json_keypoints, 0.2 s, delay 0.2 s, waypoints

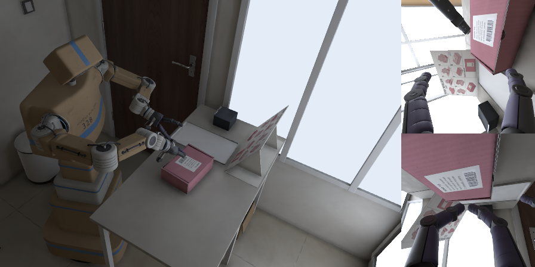R 561 -35 147, 47 53 -70, -75 66 0, 5, tips 0 -14 145, 0 7 147. L 505 64 179, 89 -23 -38, -35 17 -92, 126, tips 0 75 146, 0 -74 147. Base. Camera 691 -1168 1297, -3 75 -66, 99 13 10
{"right": {"points": [504.2, -99.5, 231.0, 570.1, -43.5, 146.9, 551.7, -27.3, 146.9], "thumb": [0.0, -13.9, 145.4], "index": [0.0, 7.2, 147.3]}, "left": {"points": [398.2, 91.4, 224.9, 479.9, 76.3, 111.7, 531.1, 51.1, 246.2], "thumb": [0.0, 74.9, 146.2], "index": [0.0, -74.2, 146.5]}, "base": [0.0, 0.0, 0.000]}

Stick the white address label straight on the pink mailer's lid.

{"right": {"points": [485.4, -116.4, 255.4, 580.6, -86.4, 171.2, 503.5, -18.1, 171.4], "thumb": [0.0, -56.2, 145.7], "index": [0.0, 55.0, 146.6]}, "left": {"points": [398.3, 91.2, 224.3, 480.6, 76.1, 111.4, 531.3, 51.7, 246.3], "thumb": [0.0, 74.8, 145.7], "index": [0.0, -74.1, 146.6]}}
